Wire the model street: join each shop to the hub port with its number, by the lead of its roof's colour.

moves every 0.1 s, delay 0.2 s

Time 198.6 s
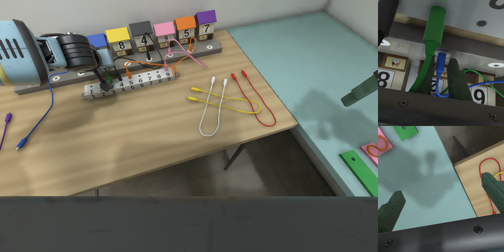C560 R596567304499600509400500492110e642537242 L419600373478571567405500469020e384533282 E500560

hold
hold
hold
hold
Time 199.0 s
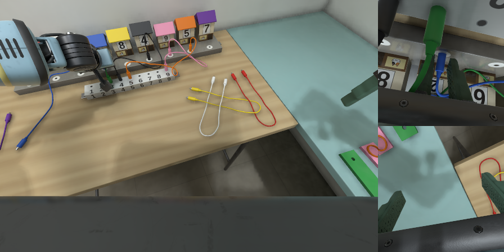C560 R596567304499600509400500492110e642537242 L419600373478571567405500469020e384533282 E500560

hold
hold
hold
hold
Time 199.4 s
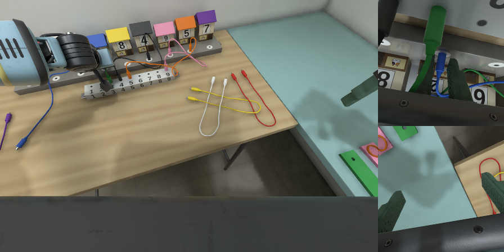C560 R596567304499600509400500492110e642537242 L419600373478571567405500469020e384533282 E500560

hold
hold
hold
hold
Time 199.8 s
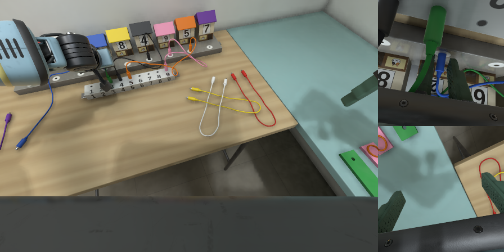C560 R596567304499600509400500492110e642537242 L419600373478571567405500469020e384533282 E500560

hold
hold
hold
L503491490500500499500e495491495
L507481479
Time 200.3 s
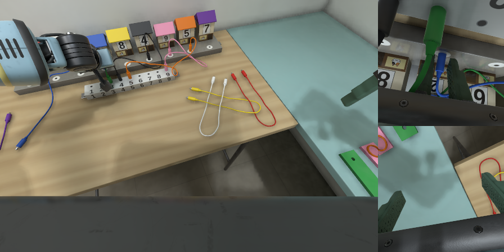C560 R596567304499600509400500492110e642537242 L419600373478571567405500469020e384533282 E500560

L508469475
L507462475
L503459476497501499500e488478484
L498463478493502498500
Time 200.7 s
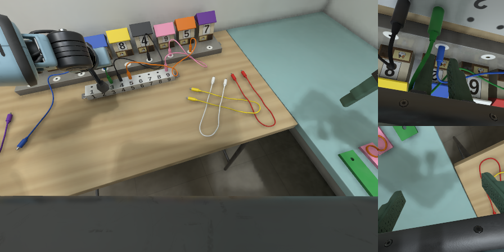C560 R596567304499600509400500492110e642538242 L422591364479571567405501469020e379527277 E500560

L492477481488503497500
L487493484485505496500
L484502485484505495500
L484504486484505496500
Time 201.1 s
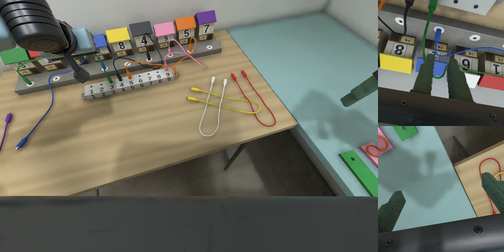C560 R596567304499600509400500492110e642538242 L420578355484579559404500473020e374520270 E500560

L485503486483506496500
L485503485483506497500
L484503485484505497500
L484503485484505497500e500497499
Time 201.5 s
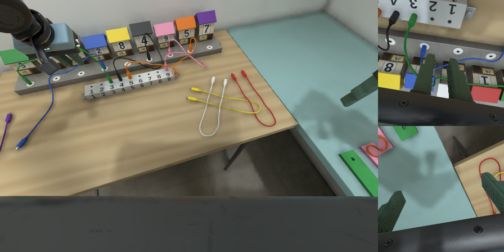C560 R596567304499600509400500492110e642538242 L413579349493592538402501482020e371521266 E500560

L484503485483505498500
L484502485483505499500
L483502485484506499500
L483502485484506499500
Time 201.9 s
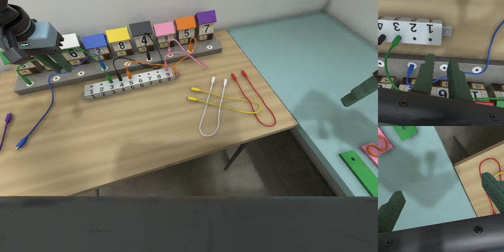C560 R596567304499600509400500492110e642537242 L406580342499599514401500489020e371520267 E500560

L483502485483505499500
L484502485483505499500
L483503484483505500500
L483503484483506501500
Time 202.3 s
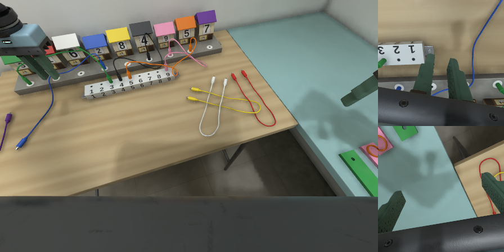C560 R596567304499600509400500492110e642538242 L399581335501599489400501498020e373522269 E500560

L482503485484506501500
L482504485484505501500e509502511
L482504485483505502500e511501511
L482504486483505502500
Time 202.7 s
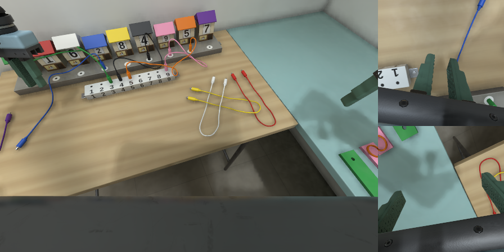C560 R596567304499600509400500492110e642537242 L391583328499594465400501506020e376523273 E500560

L482504486483506502500
L482504486484506502500
L483508485484506503500e512505512
L485512485484505504500e515502513
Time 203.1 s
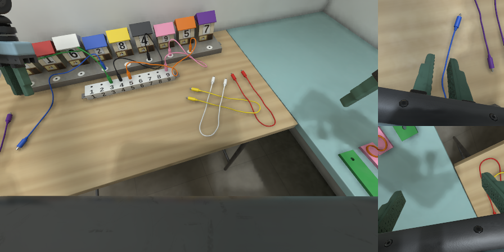C560 R596567304499600509400500492110e642538242 L382585321492580441401501515020e381526279 E500560

L490517488487504503500e515506513
L494521490490504502500e510512509
L498514494494502501500e507509507
L499506498498501501500e502504501
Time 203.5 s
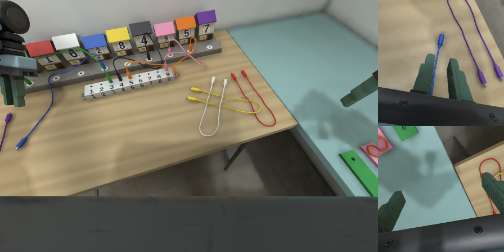C560 R596567304499600509400500492110e642538242 L378591316485567427402501521020e386529284 E500560

Le500500500
hold
L500500498500500500504
L499502490
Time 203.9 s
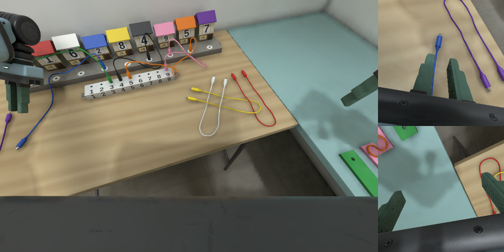C560 R596567304499600509400500492110e642538242 L377593315483564425403501523020e387530284 E500560

L497505481
L495507473
L495509470
L496514474500501500500e483497484
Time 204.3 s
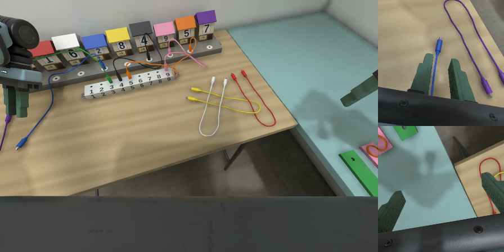C560 R596567304499600509400500492110e642538242 L377595309483564426403501523024e380529279 E500560

L497519480
L498521488
L499521494
L500517498e499514501
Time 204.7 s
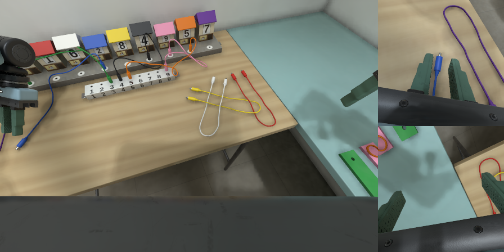C560 R596567304499600509400500492110e642538242 L375602299482565426403500524024e375530274 E500560

L500512499e499511500
L499506499e499505499
Le499502499
hold
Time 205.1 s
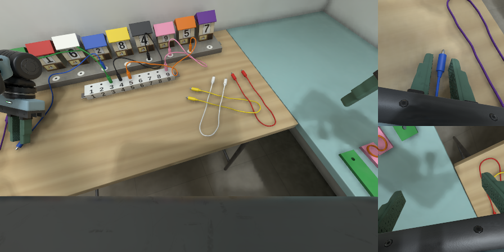C560 R596567304499600509400500492110e642538242 L375609298482564426403501524024e375534274 E500560

hold
L500501500
L500503500
hold
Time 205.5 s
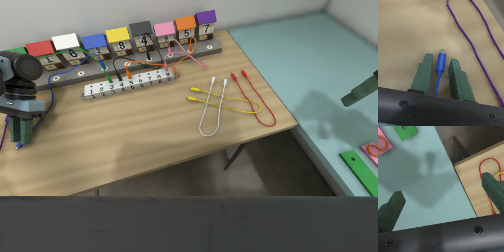C560 R596567304499600509400500492110e642538242 L375608298482564426403500524024e374534273 E500560

hold
L500502500500500500476
hold
L500502500
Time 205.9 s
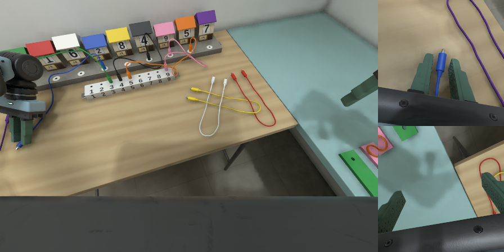C560 R596567304499600509400500492110e642538242 L375608298482564425403500524019e375534274 E500560

hold
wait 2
L500486500
L501471502502500500500
L508465507507498499500
